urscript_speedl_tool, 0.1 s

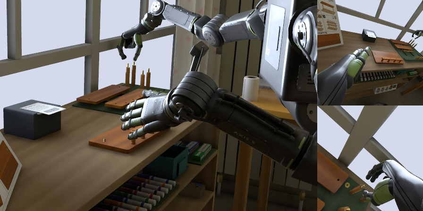R -93 335 1970, -5 100 1, -96 -5 28, 29, tips 15 25 124, 23 69 125, 6 69 125, -10 40 66, -21 39 60. L 49 312 1045, 35 57 74, 92 -7 -38, 30, tips 56 -104 75, 26 -144 96, 5 -154 102, -17 -144 97, -39 -121 88. Base. Camera 469, 2 26 97, 100 -6 0

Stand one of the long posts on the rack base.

speedl(in_tool([0.002, 0.000, 0.038, 0.00, 0.00, 0.00]), a=5) # right
rq_move(178) # right
set_thumb([0.000, 0.000, 0.000]) # right
set_index([0.000, 0.000, 0.000]) # right
set_middle([0.000, 0.000, 0.000]) # right
set_ring([0.000, 0.000, 0.000]) # right
set_little([0.000, 0.000, 0.000]) # right
speedl(in_tool([0.000, 0.000, 0.000, 0.00, 0.00, 0.00]), a=5) # left
rq_move(177) # left
set_thumb([0.000, 0.000, 0.000]) # left
set_index([0.000, 0.000, 0.000]) # left
set_middle([0.000, 0.000, 0.000]) # left
set_ring([0.000, 0.000, 0.000]) # left
set_little([0.000, 0.000, 0.000]) # left
set_base([0.000, 0.000, 0.00])
